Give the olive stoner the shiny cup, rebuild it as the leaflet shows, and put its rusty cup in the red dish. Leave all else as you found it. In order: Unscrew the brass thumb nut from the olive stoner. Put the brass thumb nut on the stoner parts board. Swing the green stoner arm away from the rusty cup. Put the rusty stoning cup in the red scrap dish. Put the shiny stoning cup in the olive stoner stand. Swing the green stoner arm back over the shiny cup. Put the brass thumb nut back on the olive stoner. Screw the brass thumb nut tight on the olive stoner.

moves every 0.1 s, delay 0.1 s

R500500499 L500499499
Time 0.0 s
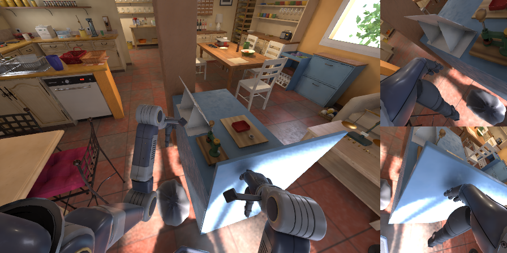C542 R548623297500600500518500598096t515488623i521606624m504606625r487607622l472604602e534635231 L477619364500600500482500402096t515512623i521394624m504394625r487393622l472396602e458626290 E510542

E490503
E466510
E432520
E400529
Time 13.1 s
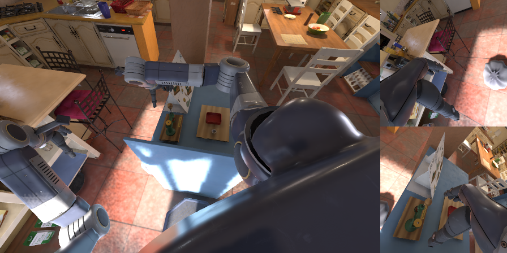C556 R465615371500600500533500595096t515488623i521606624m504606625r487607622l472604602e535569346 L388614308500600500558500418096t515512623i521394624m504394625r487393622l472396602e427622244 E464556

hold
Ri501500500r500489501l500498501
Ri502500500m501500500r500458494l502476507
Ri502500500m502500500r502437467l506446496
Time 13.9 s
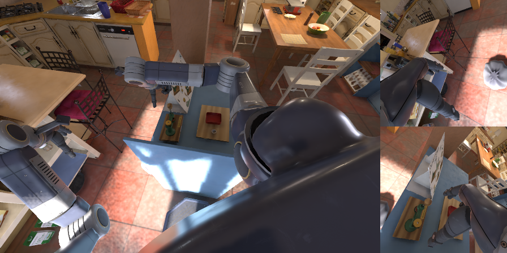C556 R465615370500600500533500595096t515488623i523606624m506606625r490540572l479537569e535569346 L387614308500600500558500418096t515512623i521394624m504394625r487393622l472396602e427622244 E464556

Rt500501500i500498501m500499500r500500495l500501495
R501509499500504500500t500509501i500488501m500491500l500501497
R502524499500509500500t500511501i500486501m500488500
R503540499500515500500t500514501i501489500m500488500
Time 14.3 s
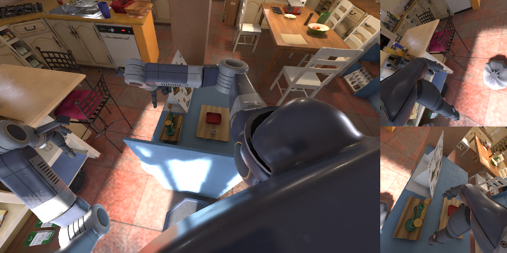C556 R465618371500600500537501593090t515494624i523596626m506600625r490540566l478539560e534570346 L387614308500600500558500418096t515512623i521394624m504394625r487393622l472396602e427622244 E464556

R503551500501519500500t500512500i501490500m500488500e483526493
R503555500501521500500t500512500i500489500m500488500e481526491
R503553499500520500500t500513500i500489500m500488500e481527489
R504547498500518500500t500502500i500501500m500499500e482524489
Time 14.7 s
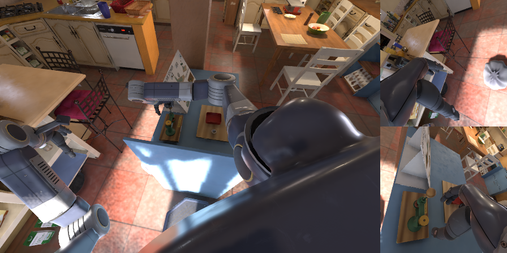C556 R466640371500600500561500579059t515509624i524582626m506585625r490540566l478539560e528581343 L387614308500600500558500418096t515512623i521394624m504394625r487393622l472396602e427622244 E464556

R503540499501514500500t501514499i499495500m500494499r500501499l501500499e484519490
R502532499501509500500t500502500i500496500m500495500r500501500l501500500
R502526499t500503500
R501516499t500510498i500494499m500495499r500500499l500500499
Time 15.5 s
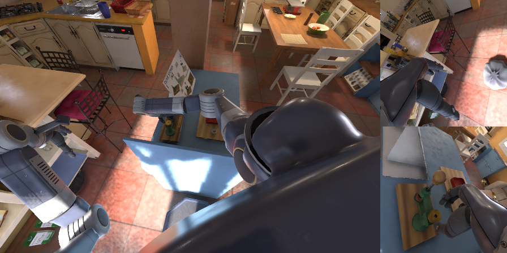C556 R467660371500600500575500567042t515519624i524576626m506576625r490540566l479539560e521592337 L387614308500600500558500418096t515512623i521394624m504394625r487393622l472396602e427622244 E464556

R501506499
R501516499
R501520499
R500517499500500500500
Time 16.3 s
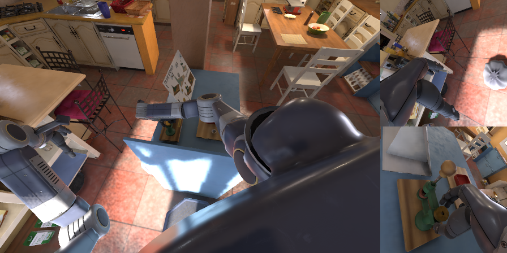C556 R467669371500600500575500566044t515518624i524576626m506576625r490540566l479539560e520595335 L387614308500600500558500418096t515512623i521394624m504394625r487393622l472396602e427622244 E464556

Rt500501500i500499500m500499500
Rt500509500i500490500m500491500
Rt500512500i500488500m500488500
Rt500508500i500495500m500493500
Rt501509498i499496498m500497498r500500499l500500499
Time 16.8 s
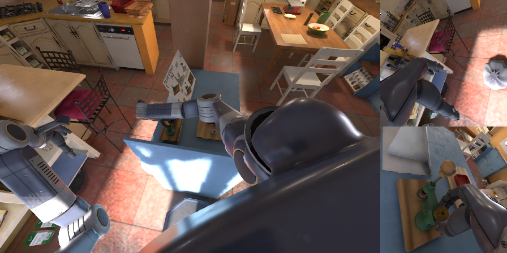C556 R467669371500600500575500567031t515524624i524569626m506569626r490540566l479539560e520595335 L387614308500600500558500418096t515512623i521394624m504394625r487393622l472396602e427622244 E464556

Rt502524492i498489496m500490495r500500497l500500497
R501499499500499500500t504536485i498482494m499484492l501500497
R501499499500497500500i498482494m499483493r500500497
R501499499500494500500t503536485i497480494m500481493r500500497l501501497e504496503
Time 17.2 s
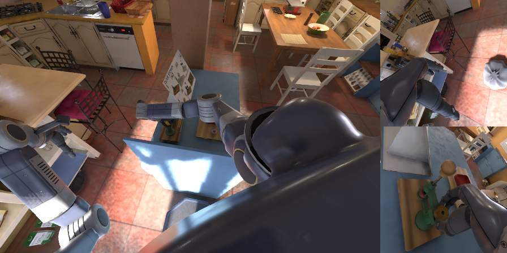C556 R467669371500600500574500567027t516526624i524568625m505568625r490540563l479539557e520595335 L387614308500600500558500418096t515512623i521394624m504394625r487393622l472396602e427622244 E464556

R502498500500488500500
R502498500500483500500r500500497l500500498
R501499500500477500500m500482492r500500497l500500498
R501499499500471500500t503535486i498481494m499483493l500500498e524494506
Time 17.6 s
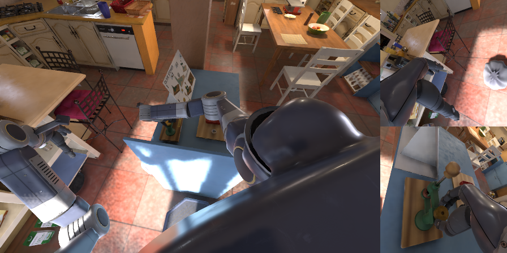C556 R467669371500600500558500581027t516526624i524568625m506568625r491540560l479540554e525594336 L387614308500600500558500418096t515512623i521394624m504394625r487393622l472396602e427621244 E464556

R501499499500469500500t503533487i498483494m499484493r499501498l500501498
R501499500500469500500t502532488
R501499500500469501500t502531488i497484495m501485494r500501499l500501499e527490505
R501499499500471501500m501486494r500501499l500501499
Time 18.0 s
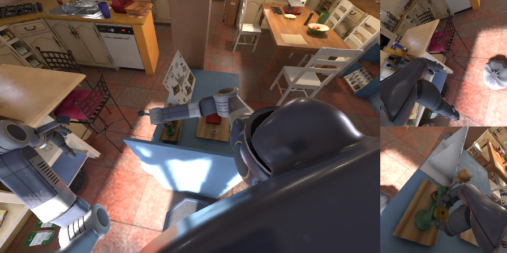C556 R467669371500600500516500599027t516526624i524567625m505567625r490541558l479541552e536592339 L387614308500600500558500418096t515512623i521394624m504394625r487393622l472396602e427622244 E464556

R501499499500482500500
hold
R500499499500499500500t501531488r500501499
hold
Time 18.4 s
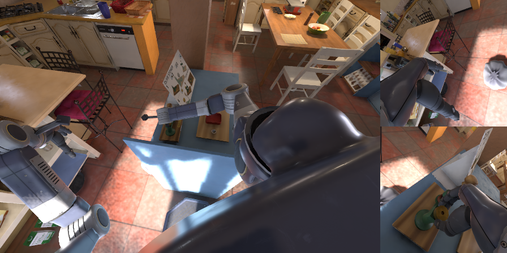C556 R467669371500600500494500600027t516526624i524568625m506568625r490541557l478542551e543589340 L387615308500600500558500418096t515512623i521394624m504394625r487393622l472396602e427622244 E464556

hold
Re503512494
Re506525487
Re506530483
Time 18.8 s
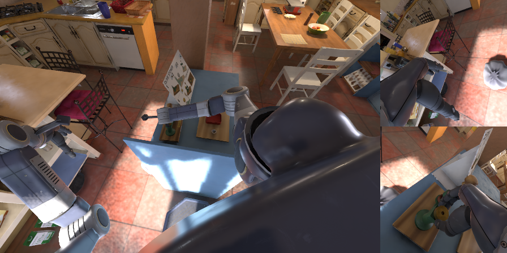C556 R467669371500600500494500600027t515526624i524568625m506568625r490542556l478542551e544591339 L387615308500600500558500418096t515512623i521394624m504394625r487393622l472396602e427622244 E464556

Re504531480
Re502529479
Re500527478
Re498526478
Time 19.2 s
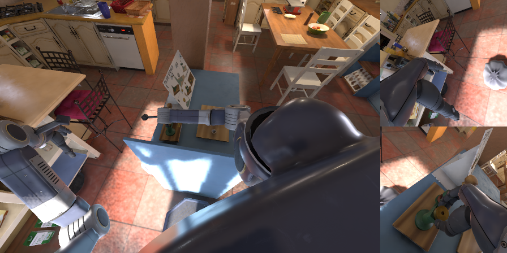C556 R467669371500600499494501600027t515526624i524568625m506568625r490542556l478542551e546604330 L387614308500600500558500418096t515512623i521394624m504394625r487393622l472396602e427622244 E464556

Re495525477
R500499499e493523477
Re492521477
Re490519477
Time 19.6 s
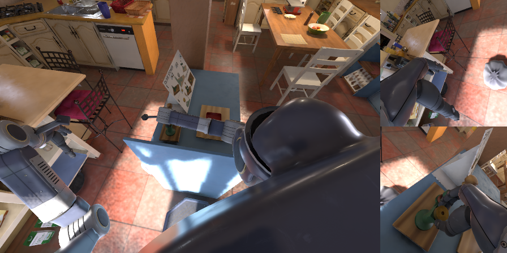C556 R467669371500600499494501600027t515526624i524568625m506568625r490542556l478542551e545615320 L387614308500600500558500418096t515512623i521394624m504394625r487393622l472396602e427622244 E464556

Re489517478
Re488515479
R500499499500500500500
hold
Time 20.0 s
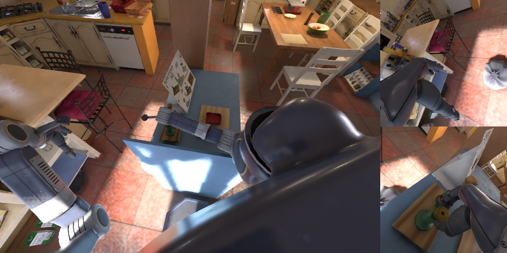C556 R467669370500600499493501600027t515525624i523567625m506567625r490542556l478542551e542621312 L387615308500600500558500418096t515512623i521394624m504394625r487393622l472396602e427622243 E464556

hold
hold
hold
Rt502533487i498485495r499501499
Re502495507
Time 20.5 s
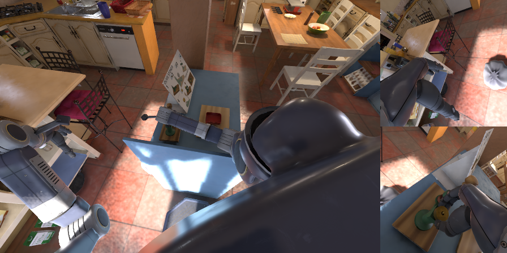C556 R467669371501600499493501600027t515525624i524567625m506567625r490542556l478542551e541621313 L387614308500600500558500418096t515512623i521394624m504394625r487393622l472396602e427622243 E464556

Re505488516
Re507481522
Rt503534487i498484495m499484494e506478524
Re505477525
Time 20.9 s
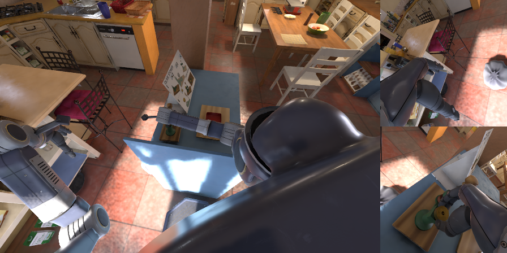C556 R467669371501600500493500600027t514526624i524567625m506568625r490543556l478542551e544617318 L387615309500600500558500418096t515512623i521394624m504394625r487393622l472396602e427622244 E464556

Re503476524
Re501477522
hold
hold
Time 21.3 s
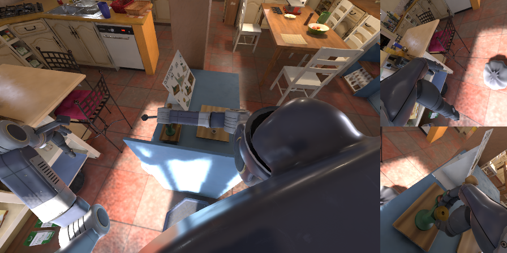C556 R467669371501600500493500600027t514526624i524567625m505568625r490543556l478542551e546607328 L387614308500600500558500418096t515512623i521394624m504394625r487393622l472396602e427621244 E464556

Rt504533487m500485494
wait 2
R501498499500488500500e509494502
R501498498501475500500
R500499499500463501500e527483506
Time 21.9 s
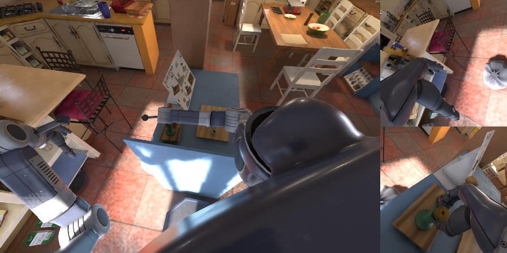C556 R467669371501600500486501599027t515526624i524567625m505568625r490543556l478542551e548606329 L387614308500600500558500418096t515512623i521394624m504394625r487393622l472396602e427622244 E464556

R500499499499456500500
R500499498500459500500e518468516
R500499498500466501500
R500499498499469501500
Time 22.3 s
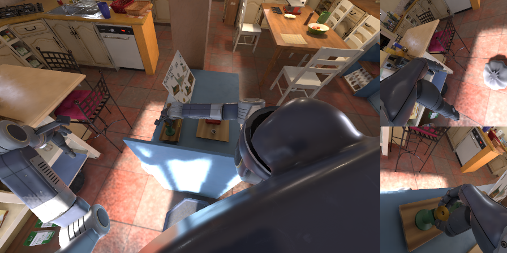C556 R467669371501600500434500575027t515526624i524567625m505568625r490543556l478542551e558596333 L387614308500600500558500418096t515512623i521394624m504394625r487393622l472396602e426622244 E464556

R500499498499472500500
R500499498500476500500
R500499499500478500500
R500499499500478500500 L500499498
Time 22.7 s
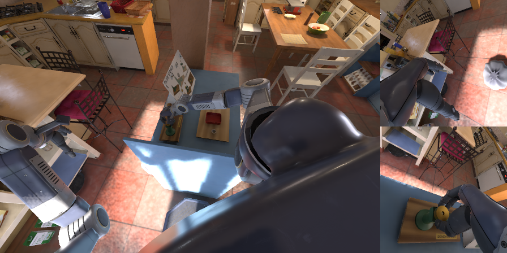C556 R467669371500600500409501542027t515526624i524567625m505568625r490543556l478542551e558582339 L387614308500600500558500418096t515512623i521394624m504394625r487393622l472396602e427622244 E464556

R499498499500476500500e497524491
R499498499500471500500e491534487
R500499498500466500500
R500499498500461500500
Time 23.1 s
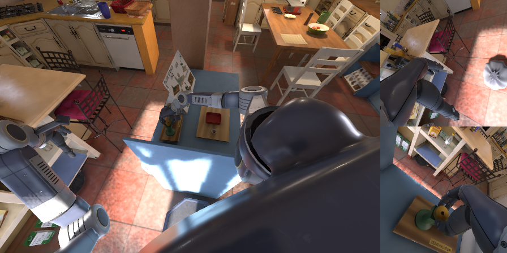C556 R467669371501600500400501506027t516525624i524567625m505567625r490543556l478542551e556591336 L387614308500600500558500418096t515512623i521394624m504394625r487393622l472396602e427622244 E464556

R500499498499455500500
R500499498499461500500
R500498497500479500500
R500498497
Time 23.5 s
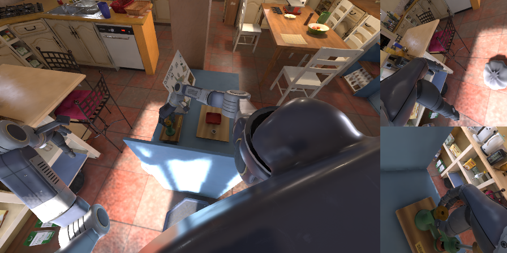C556 R467669371500600500414500449027t516526624i524567625m505567625r490543556l478542551e541593338 L387614308500600500558500418096t515512623i521394624m504394625r487393622l472396602e427622244 E464556

hold
hold
Rt500519495i498491498m501492498
R500499498499501500500t500502500i500499500m500499500
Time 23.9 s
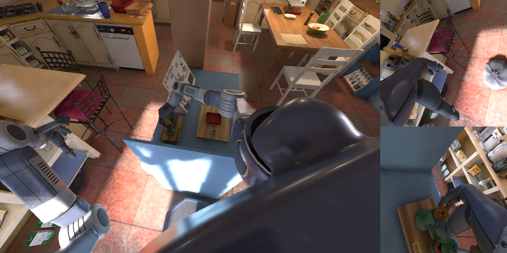C556 R467669371500600501417500445027t516526624i524567625m505567625r490543556l478542551e539593338 L387614308500600500558500418096t515512623i521394624m504394625r487393622l472396602e427622243 E464556

R500498498499505500500t500499500i500501500m500501500
R500499498500512499500t500498500i500503500m499502500e512500499
R501500499501526499500t500498499i500504499m500504499
R501500499501540500500t500495500i500506500m500506500r500499502l500499502e539503492
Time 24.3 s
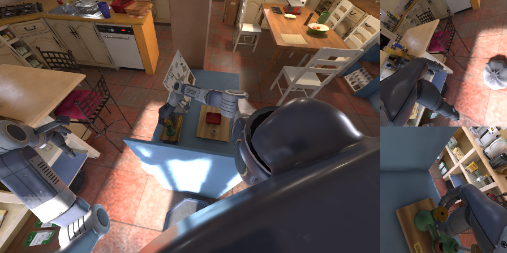C556 R467669371500600500412500453032t516522624i524569626m505569625r490543556l478542551e543593338 L387614308500600500558500418096t515512623i521394624m504394625r487393622l472396602e427622244 E464556

R501499498500541501500t500496500i500504500m501504500r500499504l501498503
R501498497500535501500t499498500r501497504l501498505
R500499498500530500500r500499505
R499499499500529500500i499500500r500500504
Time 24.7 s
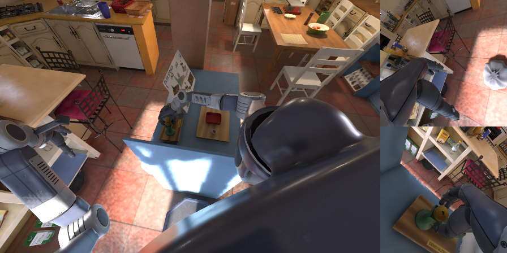C556 R467669371501600500400501507041t516518624i524575625m506574625r490541559l479540554e557593335 L387614308500600500558500418096t515512623i521394624m504394625r487393622l472396602e426622244 E464556

R499499498500529500500t500501500r500500504l500500502e506501497
R499499497500529500500r500500502e505520487
R500499498500529500500r500500502l500500502
R501499499501531500500r500500502
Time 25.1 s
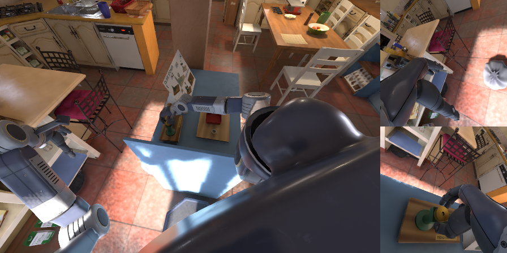C556 R467669370501600500412501548040t515519624i523575625m506574625r490540564l478539558e561594333 L387614308500600500558500418096t515512623i521394624m504394625r487393622l472396602e427621244 E464556

R501499500501539500500l500500502
R500500500501547500500
R500500500501552500500e463528486
R500500499500555499500l501500500
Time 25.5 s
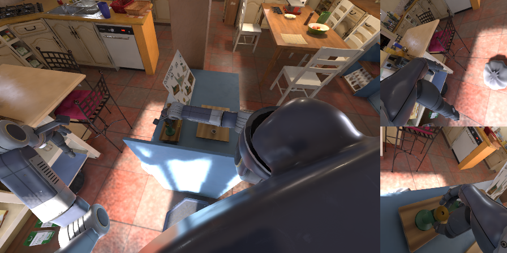C556 R467668371500600500452500588040t515520624i523575625m506574625r490540566l478539560e555608324 L387614308500600500558500418096t515512623i521394624m504394625r487393622l472396602e426621244 E464556

R500500499500556499500e447507501
R501500498500556499500
R501499499501555499500
R501500498500552499500e443487504
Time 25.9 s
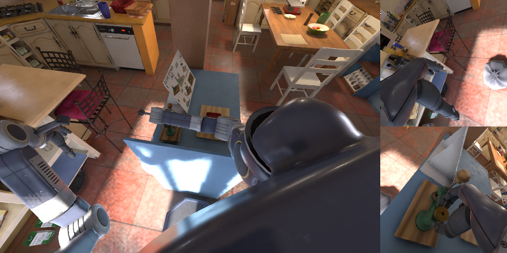C556 R467669371499600500533500595040t515520624i523575625m506574625r490540566l479539560e535613323 L387614308500600500558500418096t515512623i521394624m504394625r487393622l472396602e427622244 E464556

R500500497500534499500
R500499497500513499500
hold
hold
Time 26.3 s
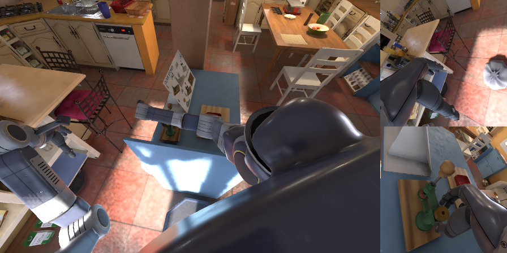C556 R467669371500600501575499566040t515520624i523575625m506574625r490540566l479539560e520610324 L387615308500600500558500418096t515512623i521394624m504394625r487393622l472396602e428622244 E464556

hold
R500499499500500500500
R500499499t500507500i500493500m500495500
R501499500t500509500i500490500
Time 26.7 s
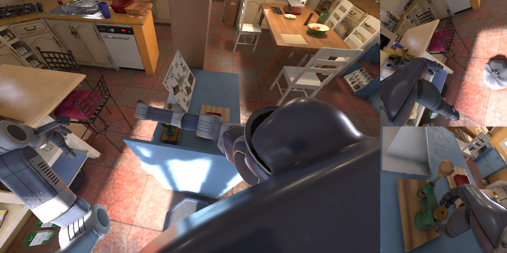C556 R467669371500600500575500566040t515520624i523575625m506574625r490540566l479539560e519610324 L387615308500600500558500418096t515512623i521394624m504394625r487393622l472396602e427622244 E464556

Rt500504500i500495500m500495500
Rt500503499m500498499
R501500499500497500500t501519495i499491498m500492497r500500498l500500498
R501500499500493500500t503533488i498484495m500486494r500500497
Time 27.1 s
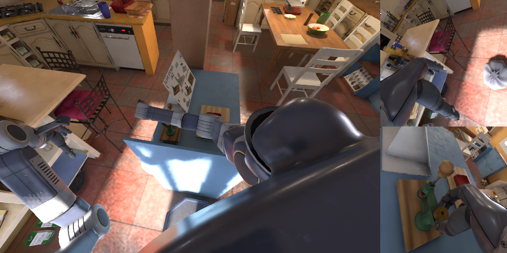C556 R467669371500600500575499566032t515523624i524569626m506570625r490540566l479539560e520609324 L387615308500600500558500418096t515512623i521394624m504394625r487393622l472396602e427622244 E464556

R501499499500482500500t504538484i498481493m500483493r500500497l501500497
R501499500500463500500i498480493m499482493r500500497
R502499500500450500500r500500497l501500498e551508499
R502499499500445501500r500500497l500500498
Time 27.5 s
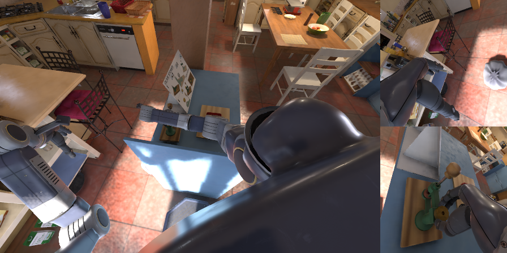C556 R468669371501600500551500586027t515526624i524567625m506569624r490540563l479539557e529612323 L387615308500600500558500418096t515512623i521394624m504394625r487393622l472396602e428622244 E464556

R501499500499445500500t503535486i497482495m500484494r500500497l500500498e552498498
R501500500500445500500t502532488i497484495m500485495l500500498e547489502
R501500499500447500500t501529489i498485495m500487495r500501497l500501498
R501500499500452500500t501527491i498486496m500488496l500501498e530474514
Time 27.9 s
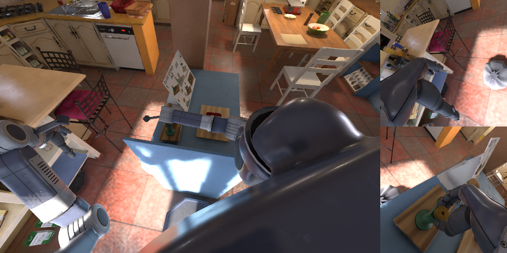C556 R467669371501600500471500596027t516526624i524568625m506568625r490540559l479539554e550611323 L387614308500600500558500418096t515512623i521394624m504394625r487393622l472396602e427622244 E464556

R500500499499456501500t501524492i498487496m500489496
R501500499499462501500t501523493i498488497r499501499l500501499
R501500500500467501500i499488497l500501499
R501500500500470500500t501525492i499487496m500488496r500501499
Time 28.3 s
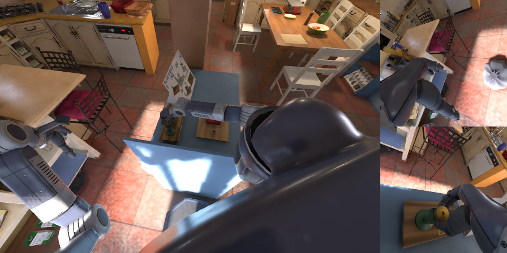C556 R467669371500600500418500558028t516526624i523568625m506569625r490541557l479541552e560599330 L387614308500600500558500418096t515512623i521394624m504394625r487393622l472396602e427622244 E464556

R501500500500471500500t501528490i499485496m500487496r500501499l500501499
R500500500499469500500t501530489i498484495m500486495r500502499
R500500500499467500500t501532488
R500500500499466500500
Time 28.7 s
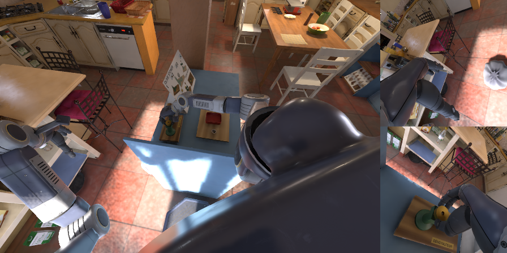C556 R467669371501600500401501516028t516526624i524568625m506568625r490543556l478542551e558594334 L387614309500600500558500418096t515512623i521394624m504394625r487393622l472396602e427622244 E464556

R500500500500460500500t501531488e464498510
R500500500500453500500
R499500499499464500500
R499499499499484500500t501530489
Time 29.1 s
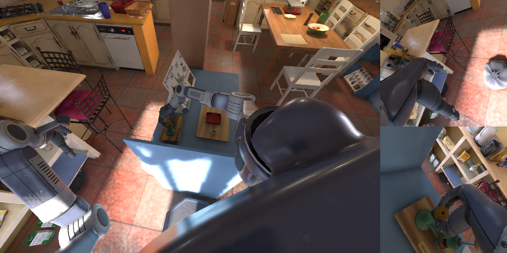C556 R467669371500600501410501457028t516526624i524568625m506569625r490543556l478542551e544594337 L387614309500600500558500418096t515512623i521394624m504394625r487393622l472396602e427622244 E464556

hold
hold
Rt500520494i499490497m500491497
R499499499500501500500t500505499i500498499m500498499
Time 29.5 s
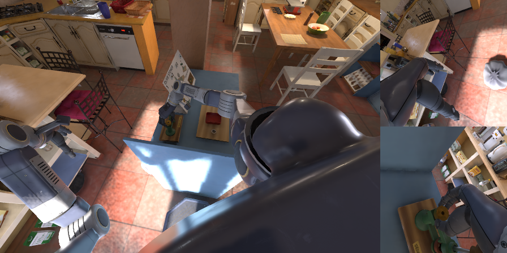C556 R467669371500600500417500444028t516526624i524568625m506568625r490543556l478542551e539593338 L387614308500600500558500418096t515512623i521394624m504394625r487393622l472396602e427622244 E464556

R499499499500506500500t500499500i500501500m500501500
R500500499500513500500t500498500i500502500m500502500
R501500499500527499500t500498500i500503500m500503500e527504495
R501500499500540499500t500495500i500505500m500505500r500499501l500500501
